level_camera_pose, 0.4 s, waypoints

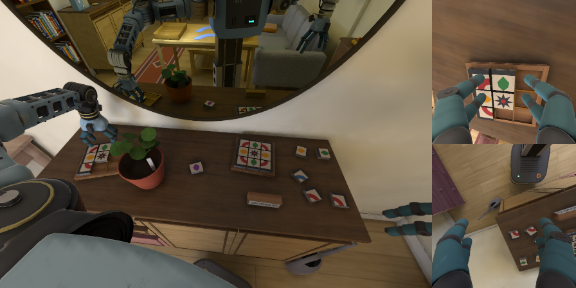R 411 357 67, 0 100 0, -90 0 44, 112, tips 19 -66 131, 19 66 131, -19 66 131, -19 -66 131. L -472 532 461, -16 99 -6, 97 16 16, 63, tips 19 40 131, 19 -39 131, -19 -39 131, -19 40 131. Base. Head 26 50. Camera 588, 0 77 64, 100 0 0
R603589267500600500410500544112t500500500i500500500m500500500r500500500 L382633365484599494597516516063t500500500i500500500m500500500r500500500 B500500500 E500500

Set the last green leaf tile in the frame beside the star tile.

L405602367499600500599501517064i500499500m500499500r500501500
